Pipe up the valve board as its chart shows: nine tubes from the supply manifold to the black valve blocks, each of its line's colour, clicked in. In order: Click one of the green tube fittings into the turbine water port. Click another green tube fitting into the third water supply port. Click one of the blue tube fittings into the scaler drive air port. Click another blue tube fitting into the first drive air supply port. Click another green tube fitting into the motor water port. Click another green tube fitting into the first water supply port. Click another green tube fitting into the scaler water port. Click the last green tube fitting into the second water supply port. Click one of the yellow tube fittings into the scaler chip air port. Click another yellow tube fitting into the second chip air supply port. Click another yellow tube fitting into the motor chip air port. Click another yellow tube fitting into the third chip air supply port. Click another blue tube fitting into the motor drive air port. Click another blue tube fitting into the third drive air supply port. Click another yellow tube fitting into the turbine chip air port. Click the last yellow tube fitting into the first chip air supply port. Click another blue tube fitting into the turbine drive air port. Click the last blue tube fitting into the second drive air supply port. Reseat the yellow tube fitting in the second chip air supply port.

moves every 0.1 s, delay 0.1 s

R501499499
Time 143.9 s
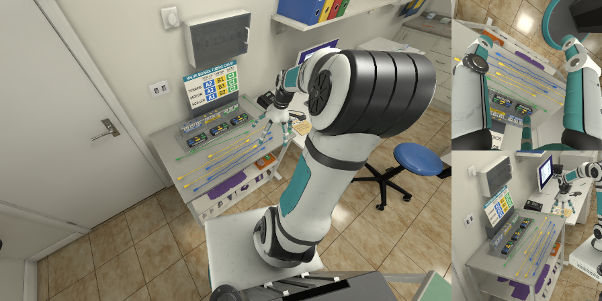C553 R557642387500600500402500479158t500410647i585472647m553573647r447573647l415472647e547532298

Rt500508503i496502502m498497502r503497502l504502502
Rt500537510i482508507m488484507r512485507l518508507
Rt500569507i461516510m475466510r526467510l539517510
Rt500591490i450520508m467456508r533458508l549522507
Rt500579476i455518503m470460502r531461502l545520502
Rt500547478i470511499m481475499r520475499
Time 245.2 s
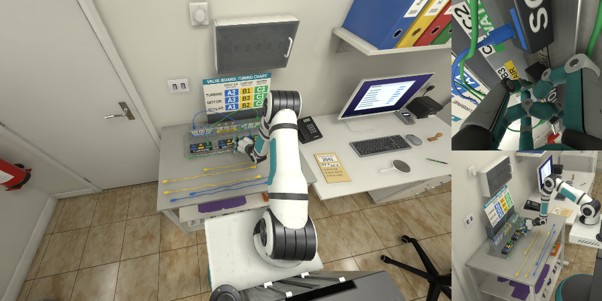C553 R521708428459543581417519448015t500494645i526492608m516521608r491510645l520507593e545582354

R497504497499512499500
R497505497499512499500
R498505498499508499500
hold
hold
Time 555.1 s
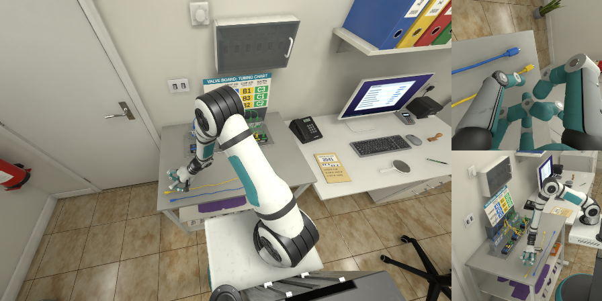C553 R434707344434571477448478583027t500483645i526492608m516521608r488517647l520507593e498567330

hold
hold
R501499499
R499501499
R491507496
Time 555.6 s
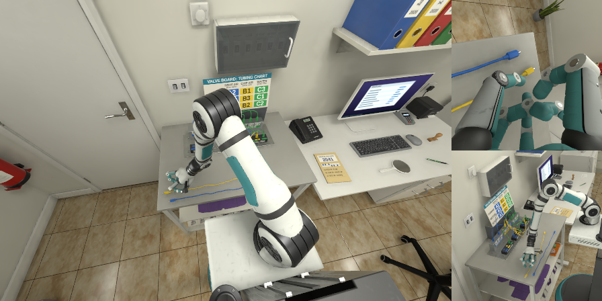C553 R434708343433571476448478582027t500483645i526492608m516521608r488517647l520507593e498568331

R483513494
R481515492500499500500
R483513493
R487510494
R491508495
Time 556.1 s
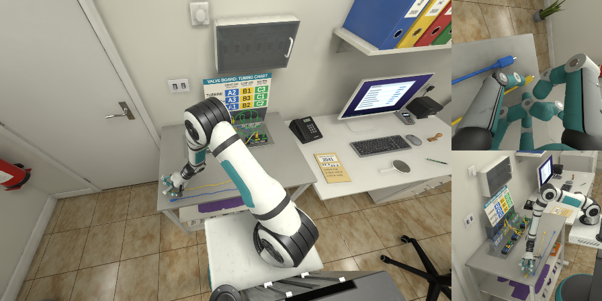C553 R426714341434571475447479582027t500483645i526492608m516521608r488517647l520507593e492574330

R493505497
R496503498
hold
hold
Rt500502500r499500500
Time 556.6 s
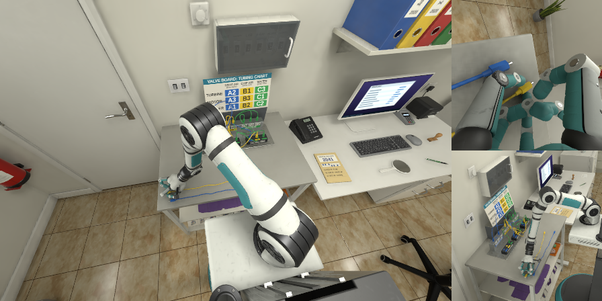C553 R422717339434571476447478582027t500483645i526492608m516521608r489516647l520507593e489577329

Rt500513498r505493500
Rr508488495
Rt500510499r508488494
Rt500510497r510485489
Rt500517491
Rt500522485r507486491
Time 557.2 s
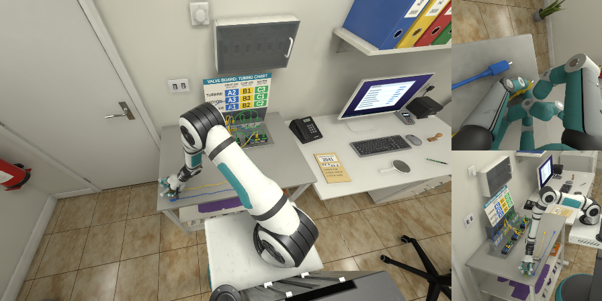C553 R422717339434571476447478582016t500492647i526492608m516521608r494512645l520507593e489577329

hold
Rt500517488
Rt500513489
hold
hold
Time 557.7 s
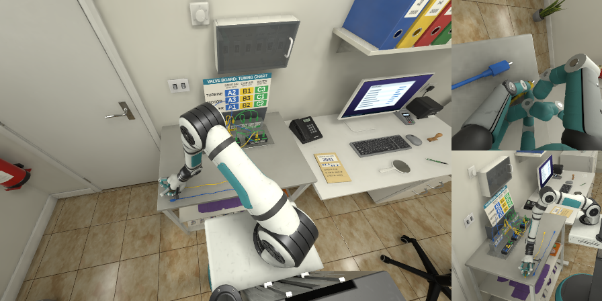C553 R422717339434571476447478582014t500497644i526492608m516521608r495515646l520507593e489577329

R501490500502500500500
R502480502504499500500
R505473505509496499500
R507471511513494497500
R509473515515494496500
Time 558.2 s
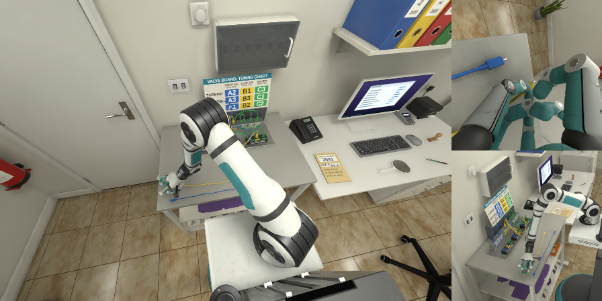C553 R423709342435574480444471577014t500497644i526492608m516521608r495515646l520507593e493567325

R511478519516494495500
R513482521516494494500
R513486521516495493500
R513489521516495493500
R512490521516494493500
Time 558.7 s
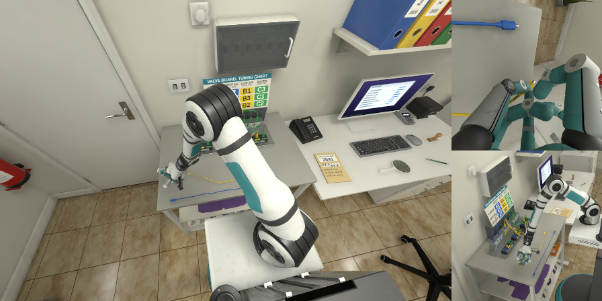C553 R429699354445583498432457559014t500497644i526492608m516521608r495515646l520507593e499557320

R512492521515493492500
R512494520515493491500
R512494520515494491500
R512494520514494491500
R513496520514493491500
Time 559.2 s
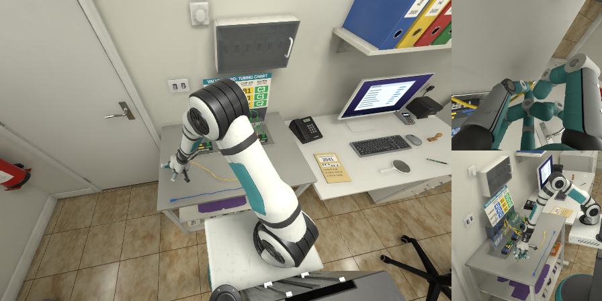C553 R435696365456589514420454539014t500497644i526492608m516521608r495515646l520507593e500554317

R513496519514493491500
R512496519514493491500
R512497520514493490500
R513497520514493490500
R513497520514494489500
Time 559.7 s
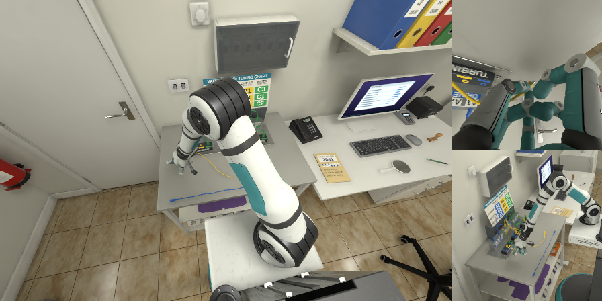C553 R442694378469588535408463513014t500497644i526492608m516521608r495515646l520507593e501553317

R514497521513494489500
R514497521512494489500
R514497523513494488500
R514498524513494488500
R514499525512494488500
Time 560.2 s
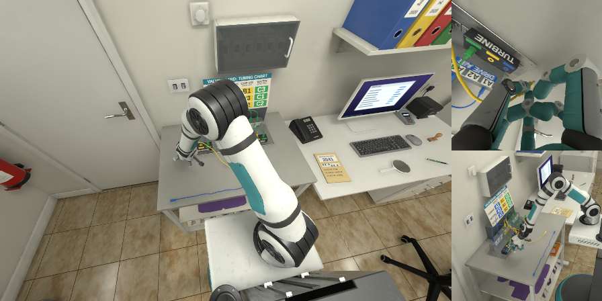C553 R449693392482583553402482494014t500497644i526492608m516521608r495515646l520507593e499556319

R515501527512494488500
R516503530512495487500
R515506530511496487500
R512510527510496489500
R509513523508497491500
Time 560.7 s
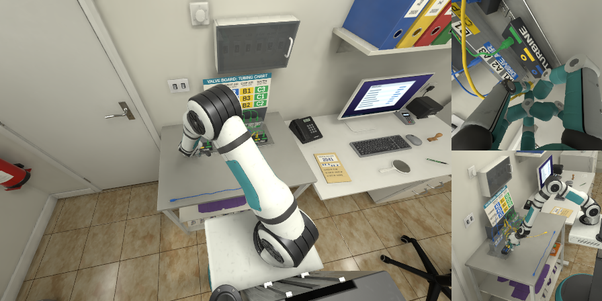C553 R456695409494573568402509482014t500497644i526492608m516521608r495515646l520507593e497564326

R506514517505499495500
R504512511502500498500
R502506505
R501501501
hold
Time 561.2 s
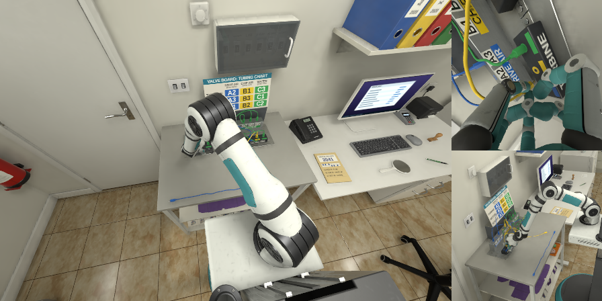C553 R459701416498569572403517481014t500497644i526492608m516521608r495515646l520507593e495571330

hold
hold
hold
hold
hold
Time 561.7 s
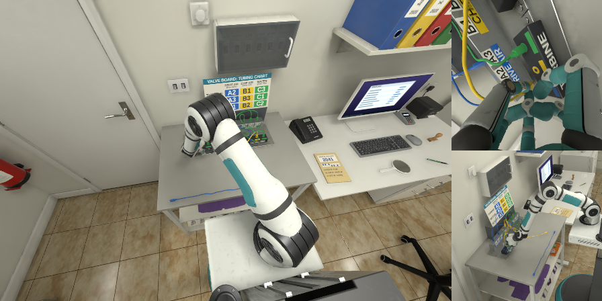C553 R458701416498569572403516481014t500497644i526492608m516521608r495515646l520507593e495571330

hold
hold
hold
hold
hold
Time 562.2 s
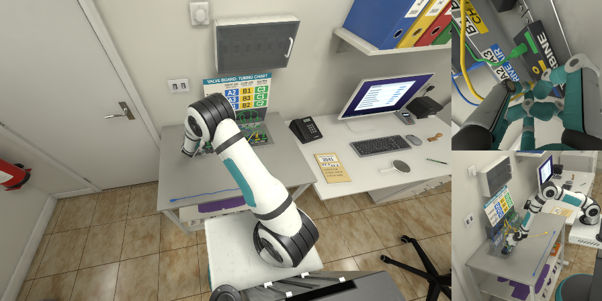C553 R458701416498569572403516481014t500497644i526492608m516521608r495515646l520507593e495571330

hold
hold
R508502498505501500500
R513506497510501500500
R510506498508500500500
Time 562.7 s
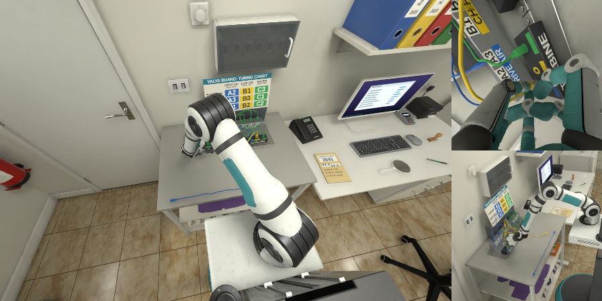C553 R461702416498565576403517483014t500497644i526492608m516521608r495515646l520507593e494573331

R506503499
R504502499
R502503499
R501504499
R501504499
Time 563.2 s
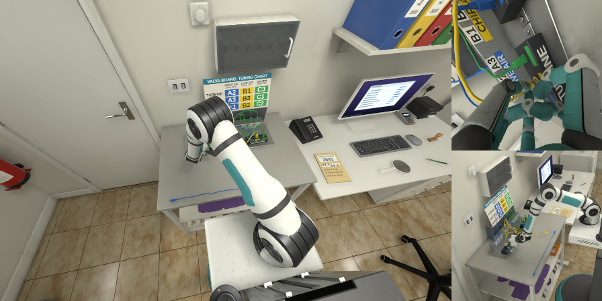C553 R463705416498561579403518484014t500497644i526492608m516521608r495515646l520507593e493575332

hold
hold
hold
hold
R500502499500504499500
R499504499500508499500
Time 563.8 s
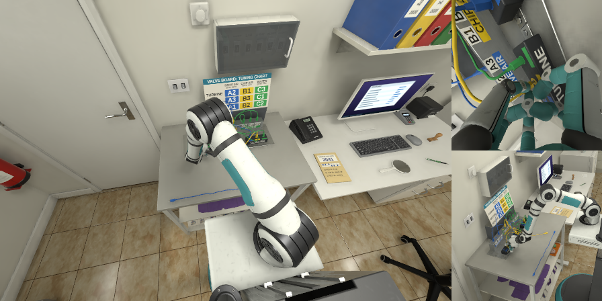C553 R462705416499561579403518485014t500497643i526492608m516521608r495515646l520507593e492576332

R498506498499510498500
R498507499499509497500
R500507499499500497500
R503506499499491498500
R505505500499487498500
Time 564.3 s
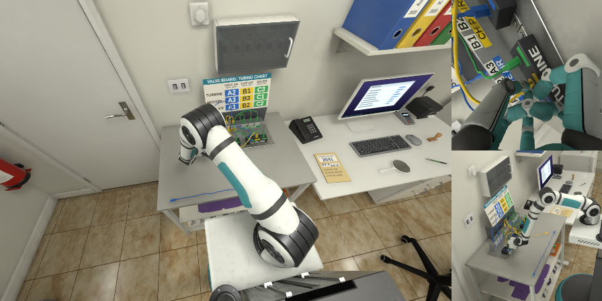C553 R461707416509561579403522495014t500495644i526492608m516521608r494513646l520507593e489579331

R505506500499486499500
R504506500499486499500
R504506500499488499500
R502506499499498499500
R500506499499508499500
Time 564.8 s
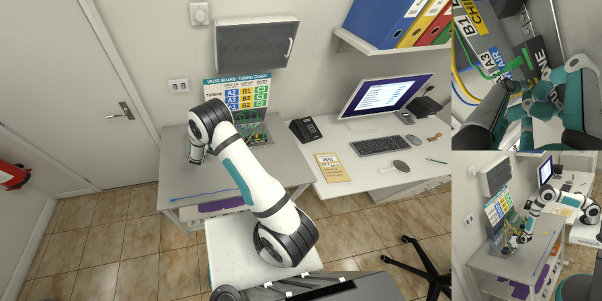C553 R462708416492561579407524472015t500495645i526492608m516521608r492512646l520507593e493577334

R498504499499513499500
R499503498499513499500
R500504499499508499500
Rt500504498
R501503499t500508495
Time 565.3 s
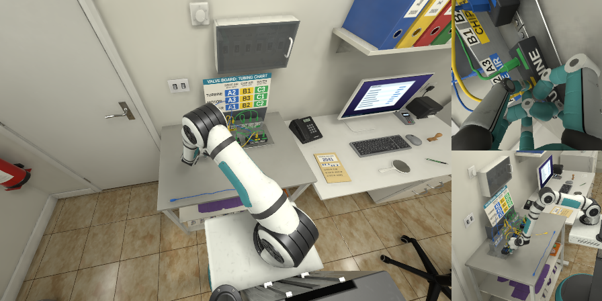C553 R462708416507561579404526488015t500494645i526492608m516521608r492511645l520507593e489580332

Rt500511491
Rt500513490
R502502500499500501500t500515489
R503499499499500503500t500518487
R503498499499500503500
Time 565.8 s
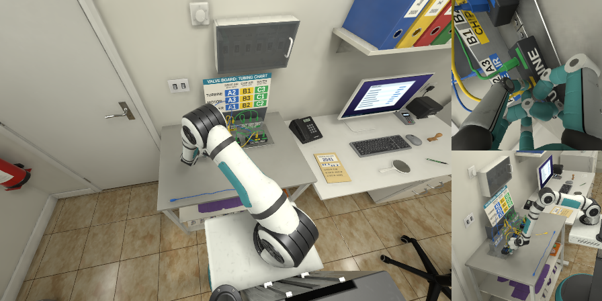C553 R461708416507561579404525489015t500493645i526492608m516521608r492510645l520507593e489580332

R503497499500500503500
R502496499
R502497499
hold
hold
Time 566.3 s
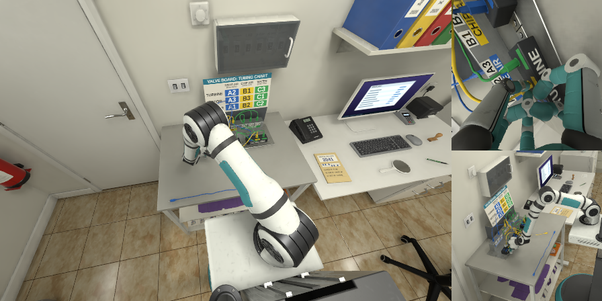C553 R462708415504561579403521488014t500495644i526492608m516521608r494513646l520507593e491578332

Rt500487500r495507500
hold
Rt500486501r494507500
Rt500489502r495505501
Rt500497502r498500501
Rt500501501r500498501
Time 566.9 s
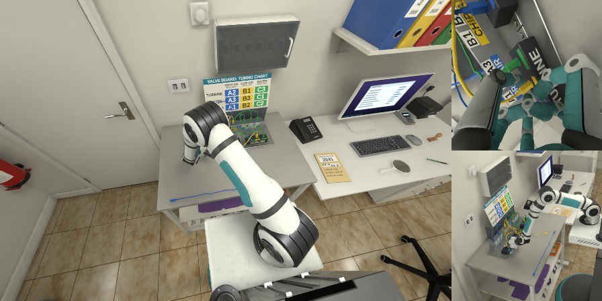C553 R462708415504561579403521489031t500479645i526492608m516521608r488520646l520507593e491578332

Rt500504501r501497501
hold
Rr500498500
hold
hold
R502494492499499499500
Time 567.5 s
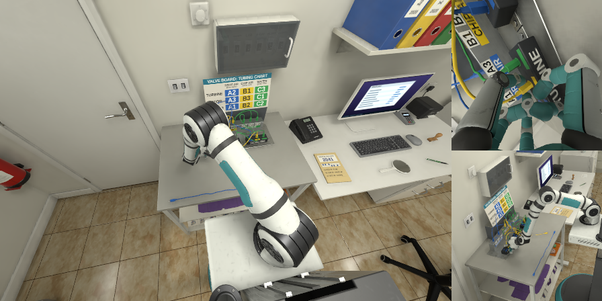C553 R462708415504561579403521489027t500483646i526492608m516521608r488517647l520507593e491578332

R503490483497497497500t500500499
R505487477495494493500
R509487474493491489500
R512488475492490487500
R515489477492490487500
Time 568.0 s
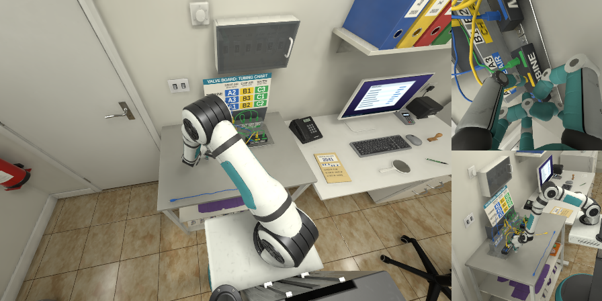C553 R466702404505568573410534473027t500483645i526492608m516521608r488517647l520507593e493567326

R517491478491490487500
R518493480491490487500
R519494482492490488500
R520495483492490488500
R521496483492489487500
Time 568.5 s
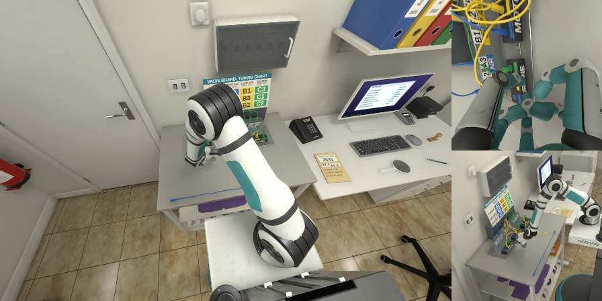C553 R475699393509577563428549451027t500483645i526492608m516521608r488517647l520507593e499558322

R521497484493489487500
R521498486493489488500
R521498487492489488500
R522498487492489488500
R522499487493488488500
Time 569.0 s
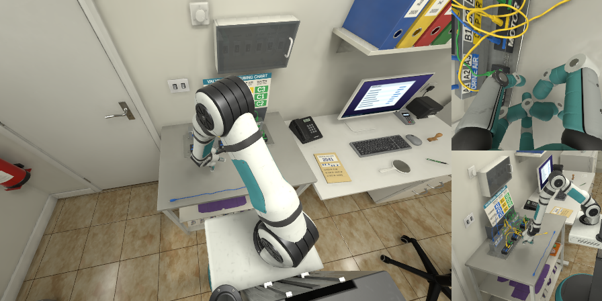C553 R486698386515582555451554432027t500483645i526492608m516521608r488517647l520507593e503554320

R521499488493488488500
R521499489493489488500
R521499489493489488500
R521500488493488488500
R521499489493488488500
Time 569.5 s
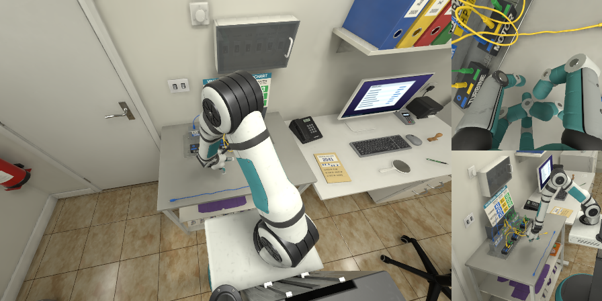C553 R498698379523585548484552416027t500483645i526492608m516521608r488517647l520507593e507550319

R521499489493489487500
R520500489493489487500
R520500489492489488500
R520500489492489488500
R520500489492489488500
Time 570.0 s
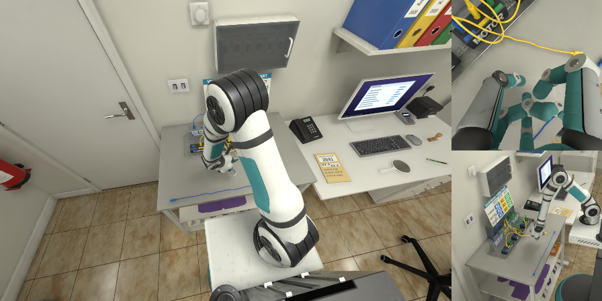C553 R509698373534584542515539409027t500483645i526492608m516521608r488517647l520507593e509550319

R520501489492490487500
R520501490492490487500
R520501490492490487500
R520501490491491488500
R520502490491491488500
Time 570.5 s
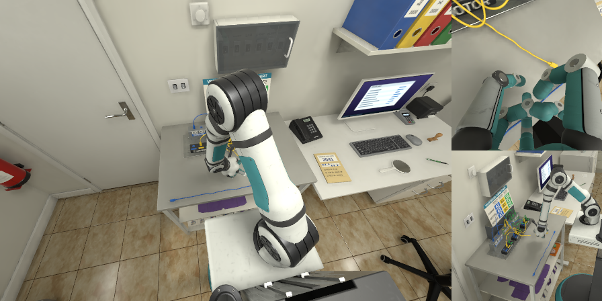C553 R520699368546581537540518410027t500483645i526492608m516521608r488517647l520507593e509551321

R521504490490492487500
R522505491490493487500
R522506492490493487500
R523509492489494487500
R522512494489495488500
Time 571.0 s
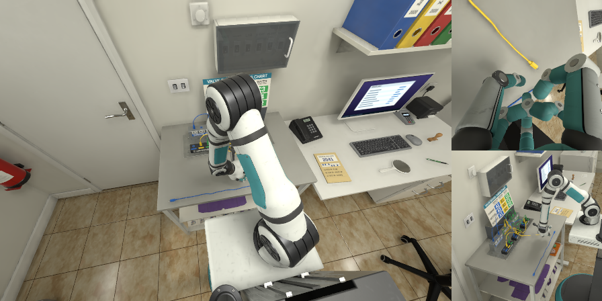C553 R532703363561574529553489416027t500483645i526492608m516521608r488517647l520507593e507557327

R519513497492498492500
R514512500496501496500
R508507500
hold
hold
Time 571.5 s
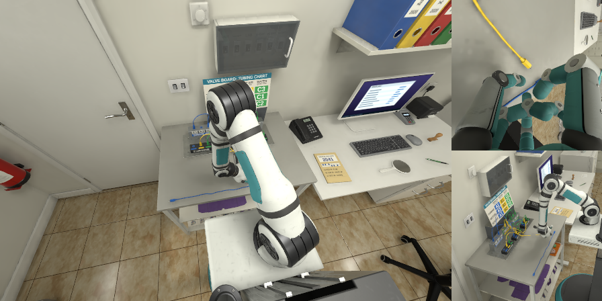C553 R539708363567571524553478418027t500483645i526492608m516521608r488517647l520507593e507563332

R500495506502503501500
R499492513503507502500
R499493515502512501500
R500496515501516501500
R500497513500518501500
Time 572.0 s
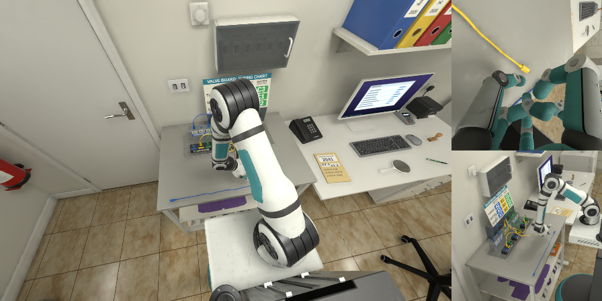C553 R538705368568571516541481411027t500483645i526492608m516521608r488517647l520507593e509562333

R500497512500519501500
R500497511500518501500
R500498510500518501500
R500498510499518501500
R501497511499518501500
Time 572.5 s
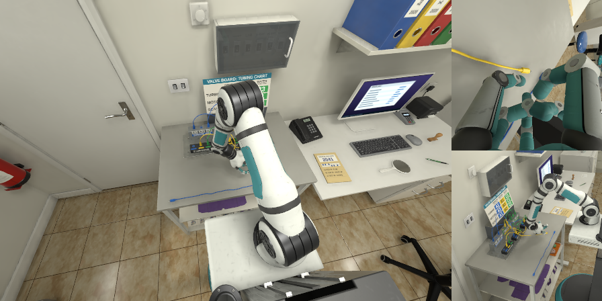C553 R537704374568573492508481402027t500483645i526492608m516521608r488517647l520507593e513566338

R501498511500518500500
R502499511499518500500
R503501511499518500500
R504503511499517499500
R506507506498513499500
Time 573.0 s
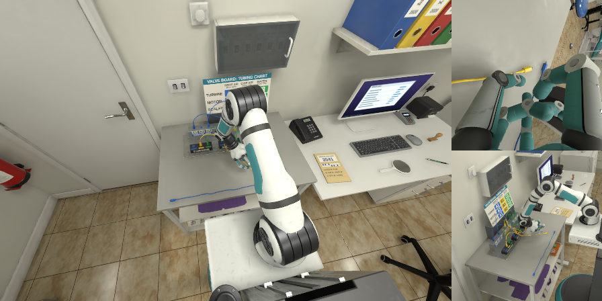C553 R537704380560572466471480406027t500483645i526492608m516521608r488517647l520507593e518576347

R508510501498507499500
R506507499
R502502499500501500500
hold
hold
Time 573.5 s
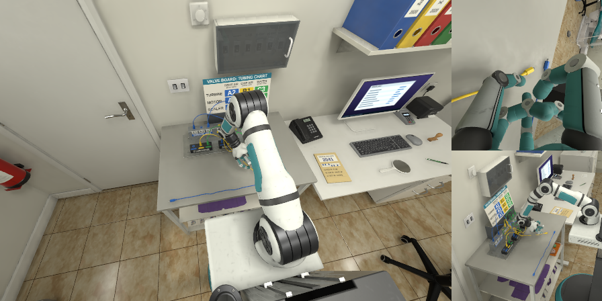C553 R539707380558571460464478409027t500483645i526492608m516521608r488517647l520507593e520580349

R509506494
R516513489
R518516487
R516514488
R513511490
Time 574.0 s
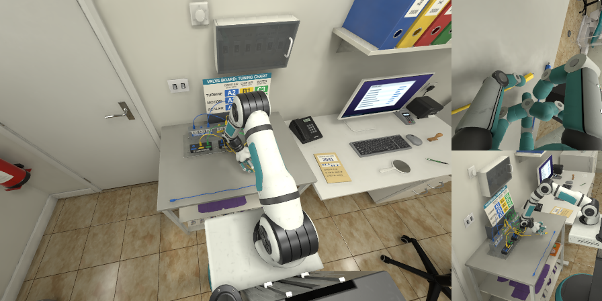C554 R545713376558571460464478409027t500483645i526492608m516521608r488517647l520507593e522581351

R510509492
R508506494
R506503496
R503501498
hold
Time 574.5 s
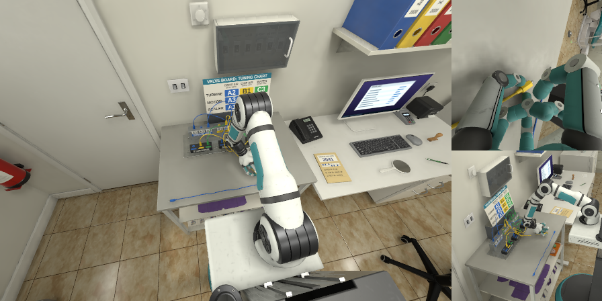C553 R549717373558571460464478409027t500483645i526492608m516521608r488517647l520507593e524583352

hold
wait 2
Rt500513499r507491497
Rr508489495
Rr508489495
Rt500509497r508488493
